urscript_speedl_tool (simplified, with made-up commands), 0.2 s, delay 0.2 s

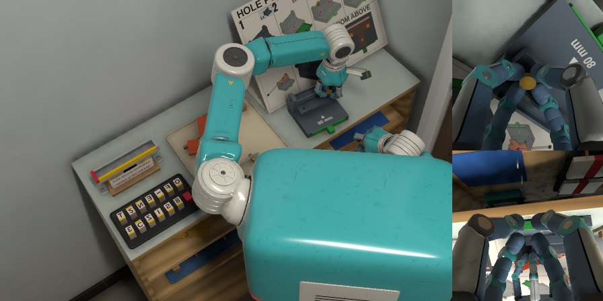R 253 1371 927, -31 73 62, -83 -52 21, 14, tips 0 -14 123, 14 0 124, 0 14 123, -13 0 123. L 175 1342 1083, -3 100 7, 45 8 -89, 13, tips 0 13 123, 13 0 123, 0 -13 122, -14 0 123. Base. Camera 1415, -7 83 56, 100 9 0

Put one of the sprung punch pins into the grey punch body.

right: speedl(in_tool([0.000, 0.000, 0.000, 0.00, 0.00, 0.00]), a=5)
right: rq_move(226)
right: set_thumb([0.000, 0.000, 0.000])
right: set_index([0.000, 0.000, 0.000])
right: set_middle([0.000, 0.000, 0.000])
right: set_ring([0.000, 0.000, 0.000])
left: speedl(in_tool([-0.004, -0.006, -0.035, 0.00, 0.00, 0.00]), a=5)
left: rq_move(197)
left: set_thumb([0.000, 0.028, 0.001])
left: set_index([0.028, 0.000, 0.001])
left: set_middle([0.000, -0.039, 0.003])
left: set_ring([-0.027, 0.000, 0.000])
set_base([0.000, 0.000, 0.00])
